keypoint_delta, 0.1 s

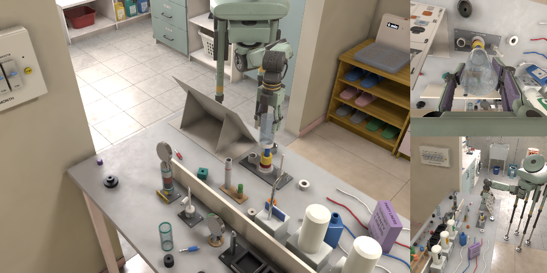R 226 827 1075, 0 99 -13, 77 -8 -63, 54. Base. Camera 1944, -1 64 77, 100 1 0

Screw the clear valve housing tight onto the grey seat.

R508502504504500497496500503 B500500500
